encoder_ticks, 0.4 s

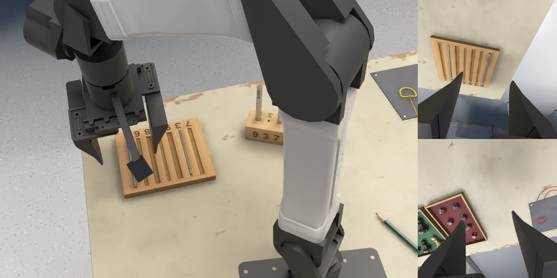R joints 1 2 99 77 92 3, 304 -297 135, 3 -3 -100, 3 100 -3, 75. L joints -54 4 104 63 80 -46, 234 540 102, 23 2 -97, -12 99 -1, 75. Camera -243 449 648, 66 -4 -75, -10 -99 -4
2064,2068,3179,2924,3091,2081,75,1435,2091,3232,2770,2955,1526,75

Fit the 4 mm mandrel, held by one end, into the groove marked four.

done
